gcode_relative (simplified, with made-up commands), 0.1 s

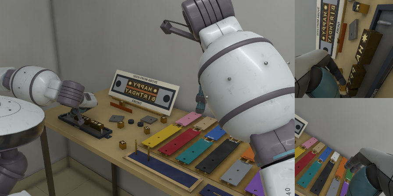R 651 -320 287, 0 0 -100, 100 0 0, 119, tips 21 -14 152, 30 130 154, 6 130 155. L 678 318 40, 5 74 -67, -100 2 -5, 15, tips 22 -33 153, 23 -82 154, 9 -55 80. Base. Camera 24 -616 562, 71 59 -38, 64 -77 1

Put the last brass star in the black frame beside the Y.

T2 G91 G1 X-0.5 Y-1.0 Z8.9 A-0.9 B0.4 C0.0 S19.5
